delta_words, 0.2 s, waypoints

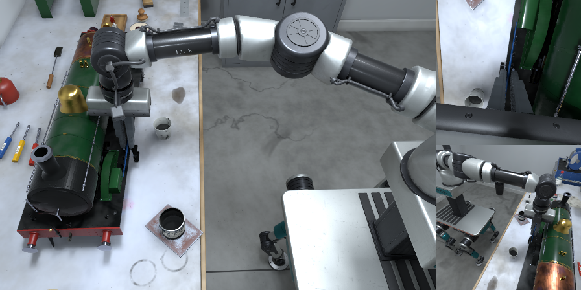R -211 693 540, -7 100 0, -100 -7 -5, 9. Camera 811, 2 79 61, 100 -2 0

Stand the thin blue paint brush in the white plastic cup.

R down 2 open 1
